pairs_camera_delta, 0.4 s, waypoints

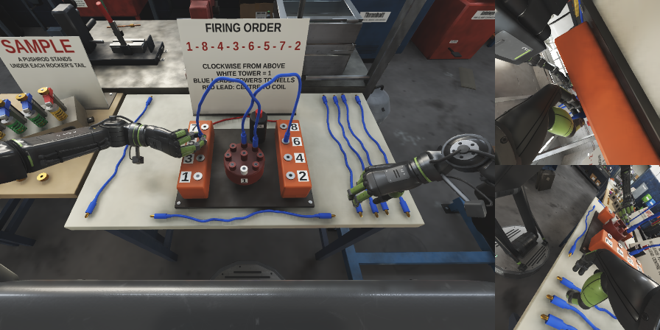R 319 96 553, 1 54 84, -100 0 1, 40, tips 15 19 124, 24 74 125, 6 74 125, -10 40 66, -21 39 59. L -139 -80 602, 81 -36 47, -58 -63 52, 7, tips 13 -36 124, 25 -57 127, 5 -59 125, -10 -43 56, -22 -42 51. Base. Head 0 57. Camera 1429, 0 -54 -84

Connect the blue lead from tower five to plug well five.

R: position x=+0 y=-2 z=+2 rotation rx=-0.2 ry=+0.0 rz=+0.0 thumb thumb_x=+0 thumb_y=+0 thumb_z=+0 index index_x=+0 index_y=+1 index_z=+0 middle middle_x=+0 middle_y=+0 middle_z=+0 ring ring_x=+0 ring_y=+0 ring_z=+0 little little_x=+0 little_y=+0 little_z=+0 | L: position x=+0 y=-3 z=-3 rotation rx=-0.1 ry=-1.4 rz=+0.2 grip=-7 thumb thumb_x=+9 thumb_y=-45 thumb_z=-28 index index_x=-8 index_y=+29 index_z=-15 middle middle_x=-1 middle_y=+23 middle_z=-14 ring ring_x=+0 ring_y=+0 ring_z=+0 little little_x=+1 little_y=+1 little_z=+1 | base forward=+0 left=+0 turn_left=+0.0
